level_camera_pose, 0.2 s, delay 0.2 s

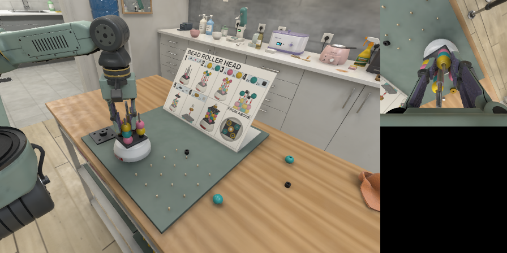R -174 324 465, 0 100 0, -97 0 -22, 30. Base. Camera 470, 3 57 82, 100 -6 0
R457581366500600500403500478030 B500500500

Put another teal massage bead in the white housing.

R457579366500600500403500478041
